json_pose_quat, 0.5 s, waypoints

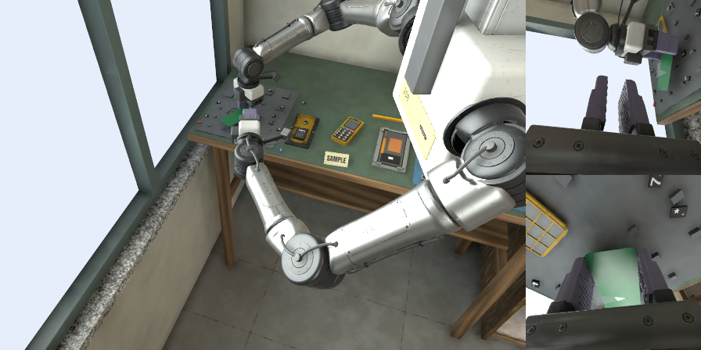R 429 -436 904, 0 0 -100, -60 80 0, 51. L 427 -237 1035, -3 -100 -2, 0 2 -100, 16. Base. Camera 433 661 1787, -3 -67 -74, -100 4 1
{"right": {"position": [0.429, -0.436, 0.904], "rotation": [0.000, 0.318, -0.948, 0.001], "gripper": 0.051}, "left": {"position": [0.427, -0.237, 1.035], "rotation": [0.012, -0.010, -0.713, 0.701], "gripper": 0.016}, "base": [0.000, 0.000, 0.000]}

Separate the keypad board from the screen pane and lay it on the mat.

{"right": {"position": [0.433, -0.425, 1.022], "rotation": [0.029, 0.572, -0.819, 0.021], "gripper": 0.041}, "left": {"position": [0.424, -0.252, 1.038], "rotation": [-0.006, -0.041, -0.709, 0.704]}}
